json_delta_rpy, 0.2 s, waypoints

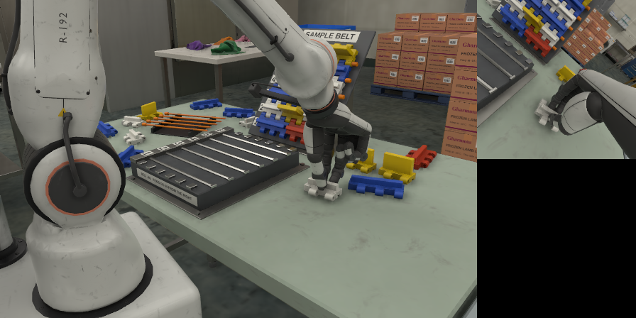R 552 35 36, 1 1 -100, 94 34 1, 6, tips 21 52 176, 33 80 178, 8 80 177, -14 57 90, -30 56 81. Base. Camera -9 -544 402, 48 80 -37, 85 -53 -3

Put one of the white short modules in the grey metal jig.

{"arm": {"position": {"x": -0.1, "y": 0.3, "z": 9.5}, "rotation": {"roll": -0.1, "pitch": 0.5, "yaw": 0.0}, "grip": 0.00, "thumb": {"thumb_x": 2.2, "thumb_y": 16.4, "thumb_z": -5.8}, "index": {"index_x": -1.6, "index_y": -7.5, "index_z": -2.7}, "middle": {"middle_x": -0.5, "middle_y": -7.4, "middle_z": -3.6}, "ring": {"ring_x": 0.1, "ring_y": 1.2, "ring_z": -6.7}, "little": {"little_x": 0.2, "little_y": 1.7, "little_z": -5.4}}}
